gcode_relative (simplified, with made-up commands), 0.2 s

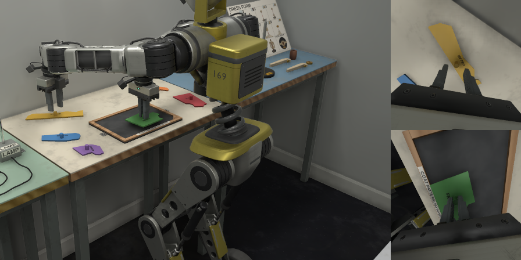R 294 26 42, 0 -1 -100, 100 -6 0, 11. L 571 201 48, -1 0 -100, 17 -98 0, 37. Base. Camera -795 1159 767, 54 -71 -45, -79 -62 4

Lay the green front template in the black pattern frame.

T1 G91 G1 X-1.6 Y0.3 Z-4.0 A0.0 B0.0 C0.0 S0.1
T2 G91 G1 X2.5 Y0.5 Z-3.4 A-0.2 B-0.3 C0.2 S37.0
